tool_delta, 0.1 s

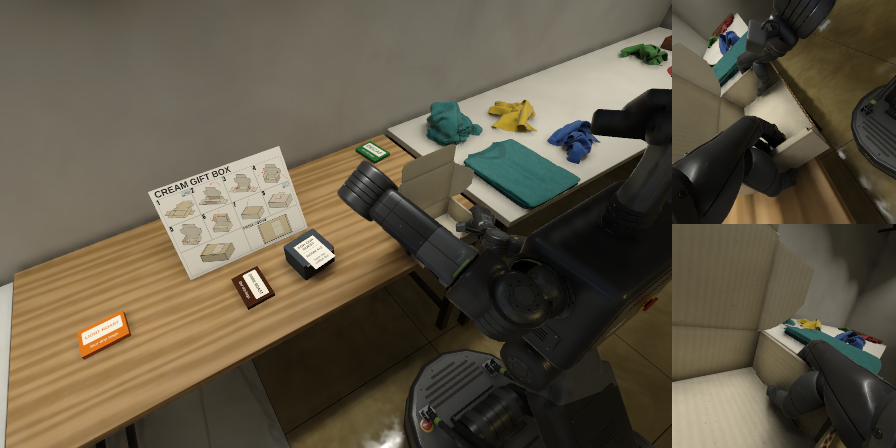R 407 923 891, -20 80 56, 35 -48 81, 2, tips 25 31 123, 20 52 126, 4 43 123, -13 48 122, -27 49 109. L 216 923 764, -5 100 -3, -86 -6 -50, 33, tips 16 -25 123, 21 -72 125, 4 -74 125, -12 -71 122, -27 -72 109. Base. Camera 943, -3 72 69, 100 4 0

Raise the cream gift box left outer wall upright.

R495495509499499500498t491505499i500489497m500500500r500499500l500500500 L499505502502500500482t500496499i499504499m500502499r500502500l500502500 B500500500
